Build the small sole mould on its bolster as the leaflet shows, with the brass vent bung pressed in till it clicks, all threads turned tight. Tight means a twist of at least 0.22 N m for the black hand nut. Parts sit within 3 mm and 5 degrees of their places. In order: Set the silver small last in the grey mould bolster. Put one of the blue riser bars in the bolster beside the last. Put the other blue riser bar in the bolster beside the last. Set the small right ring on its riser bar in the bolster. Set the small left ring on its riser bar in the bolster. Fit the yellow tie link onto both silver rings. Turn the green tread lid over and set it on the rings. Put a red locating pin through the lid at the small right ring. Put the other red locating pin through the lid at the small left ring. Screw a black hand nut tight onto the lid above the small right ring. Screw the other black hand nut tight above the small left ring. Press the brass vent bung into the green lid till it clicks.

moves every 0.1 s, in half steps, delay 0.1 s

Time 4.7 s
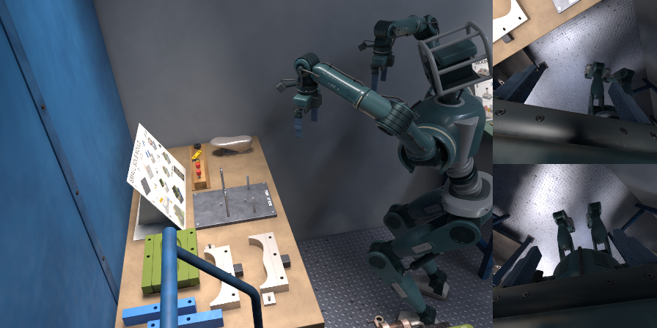C534 R621671624500600499552500585110e677632672 L541669546500600500552500585110e598643507

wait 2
L499500496500498500500
L500500489501496501500
L500500483503494503500
L499502476501492504500e514502483
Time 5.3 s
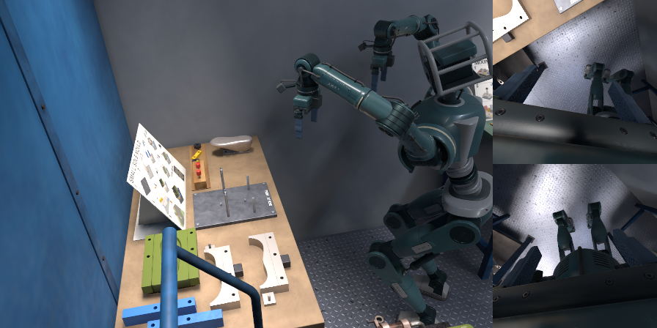C534 R621671624500600499552500585110e677632672 L541669544499600501550500586110e598644506

L500502469501490504500e517500480
L501504465504490504500e520504475
L501506459504488504500e520508469
L500510455507486504500e523512466
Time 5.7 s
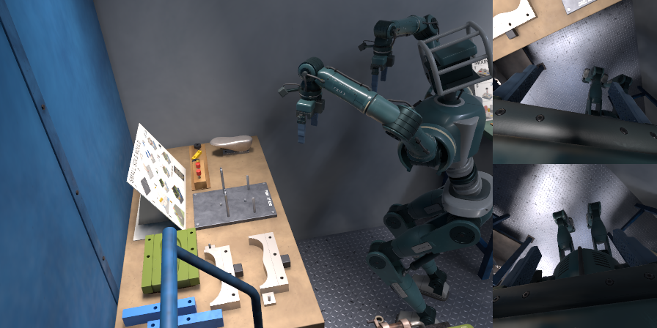C534 R621671624500600499552500585110e677632672 L541670537496600503544499590110e602644501

L501514451507484504500e526516463
L501518448507482504500e527520459
L503522449508482506500e528524458
L503530449510484504500e530528456
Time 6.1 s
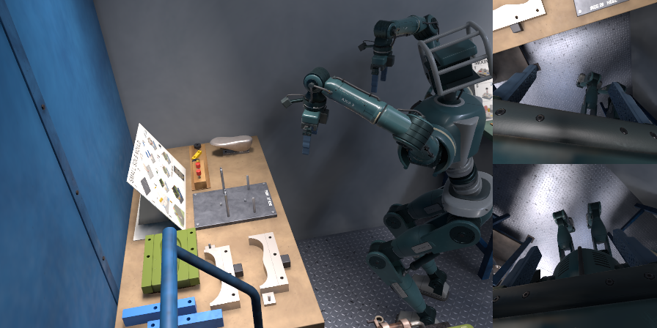C534 R621671624500600499552500585110e677632672 L542673527491599508533495594110e607648493

L503536452511484503500e527534456
L504542456514484503500e524538456
L504548465516484501500e523544458
L504552473516486501500e520548460
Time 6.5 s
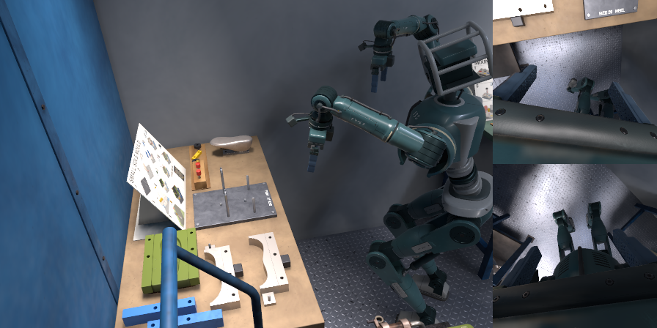C534 R621671624500600499552500585110e677632672 L542682517487598516521486597110e613655483

L503558483517488500500e514552463
L500562494517492497500e506556469
L501564507517494497500e501558473
L504564521517496494500e496564476
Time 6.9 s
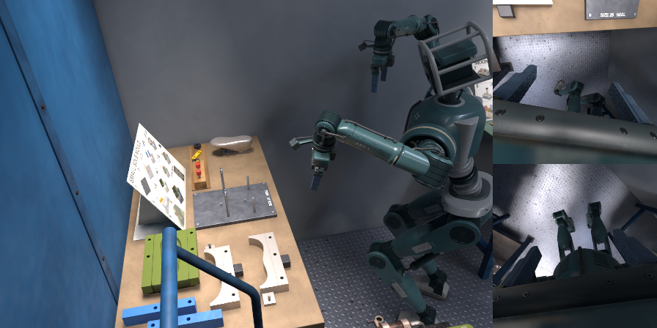C534 R621671624500600499552500585110e677632672 L543695514487595528514474596110e616667475

L508564534518500490500e483568483
L510564547517504486500e472568491
L514560559514508483500e463564500
L517550571510512484500e460560506
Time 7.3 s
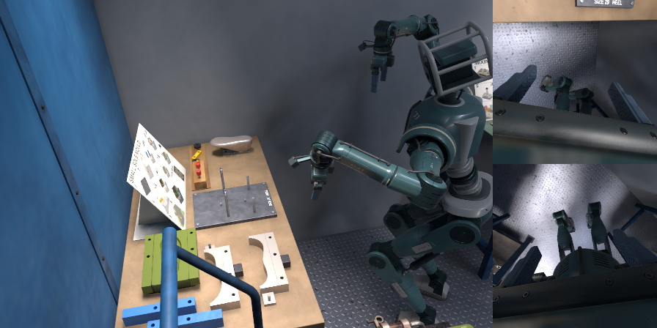C534 R621671624500600499552500585110e677632672 L544709523494591540512461591110e613681471

L518542578509514486500e452554514
L521532583504518487500e449544520
L524524583501520490500e445534527
L525516582499520493500e445526532
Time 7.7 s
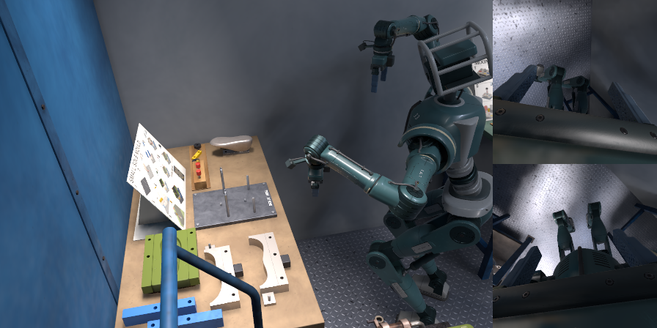C534 R621671624500600500552500585110e677632672 L549717541509589544518455587110e603693474

L525508579494520494500e446518537
Re500494503 L530502575492520497500e448502538
Re499500501 L530498569490518501500e453492538
Re500504500 L531494565487518504500e455484542
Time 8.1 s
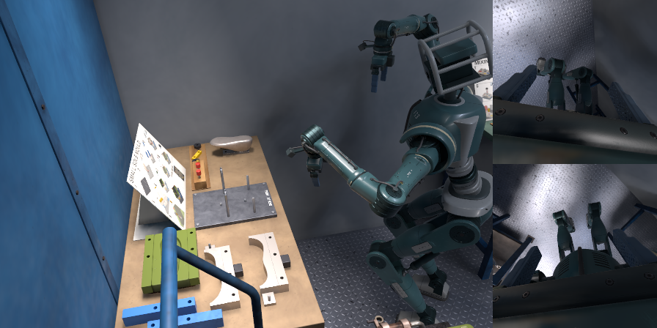C534 R621671624500600500552500585110e677631673 L555719557517591538529458586110e592697482

L530492555484518507500e460476542
L527490544483514508500e465474541
L523490537483512508500e470468538
L521490530484512510500e476466535
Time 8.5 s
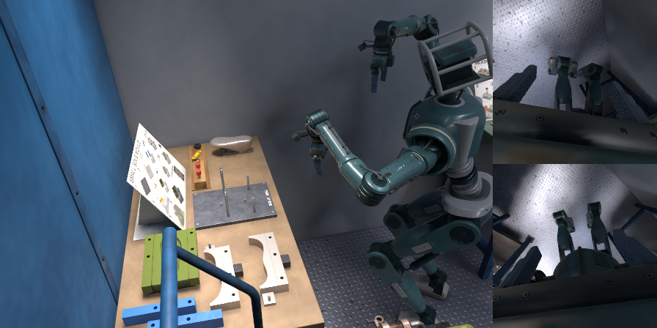C534 R621671624500600500552500585110e677632672 L561717568516596524542471586110e583692490

L518490524484510510500e483464528
L517492520484506510500e486464528
L514490514486506511500e490468524
L513492510487504510500e493474518
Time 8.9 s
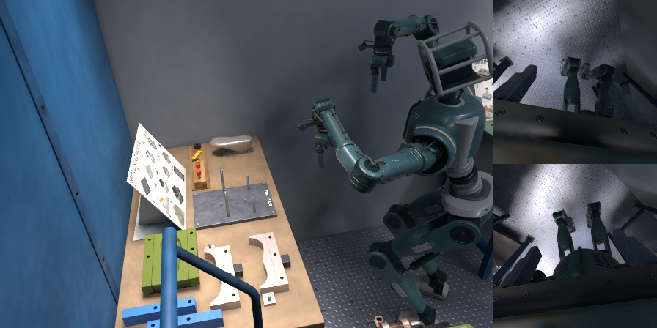C534 R621671624500600500552500585110e677632672 L565715573509599511549486586110e578684497

L508492506489504508500e496474516
L507494504489502508500e497474514
L506494503492502508500e499482510
L503496503494502506500
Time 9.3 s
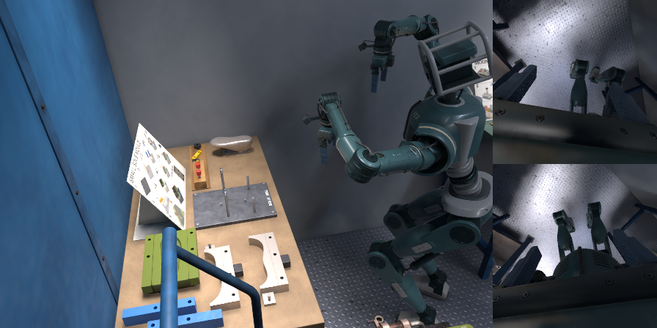C534 R621671624500600500552500585110e677632672 L567713575502600502552497586110e577679501

L501498501497500503500
L501498501499500501500
hold
L500500500
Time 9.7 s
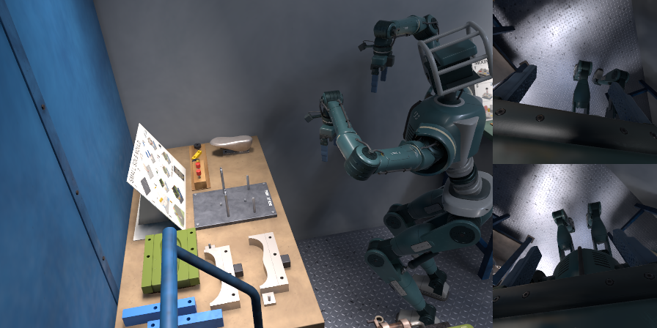C534 R621671624500600500552500585110e677632672 L567712575500600500552500585110e577677502

hold
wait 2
B504503503
B510507508
B518512513
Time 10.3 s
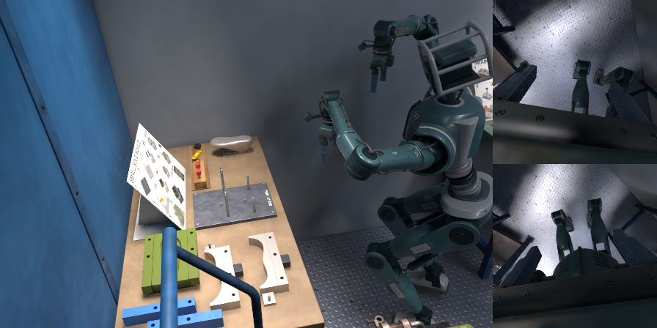C534 R620671624500600499552501585110e676632672 L566712574500600500552500586110e577677502

B524517518
B530521523
B536525528
B541529532
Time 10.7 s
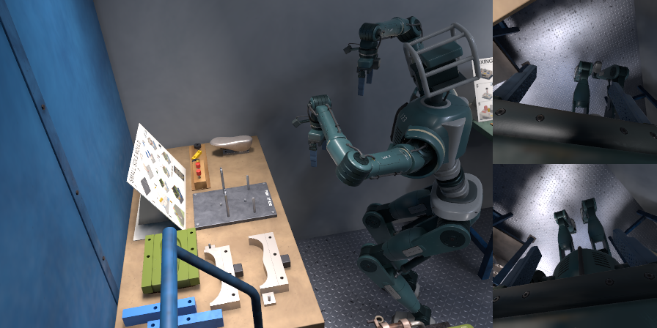C534 R604671619500600499547500588110e660632671 L553712566500600500547500589110e569677496

B545532535
B548535537
B551537539
B553538541
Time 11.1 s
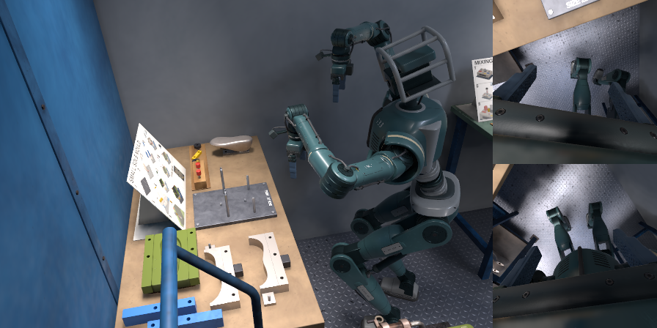C534 R576671608500600499537500593110e627632666 L531712550500600500537500593110e555677483

B554539543
B554540543
B554539542
B552538541
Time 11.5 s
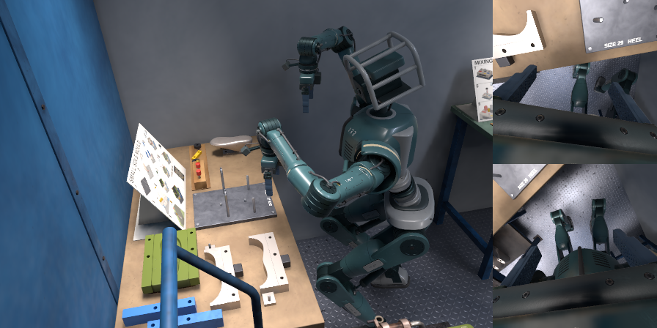C534 R544671591500600500525500597110e588632656 L508712528500600500524500597110e541677464

B550536539
B547534537
B544531534
B539528531
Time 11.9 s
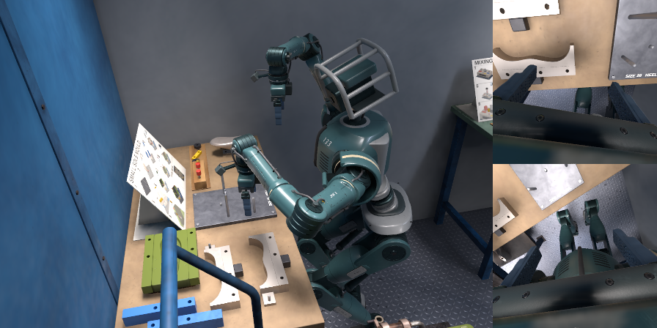C534 R518671573500600500513500599110e553632641 L489713506500600500513500599110e529677446

B534524526
B528520522
B522516517
B516511512
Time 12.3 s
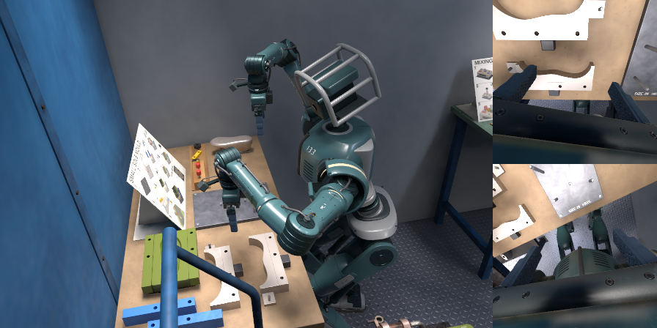C534 R502671559500600500505500600110e530632629 L478713490500600500505500600110e522677432

B509506507
hold
hold
hold
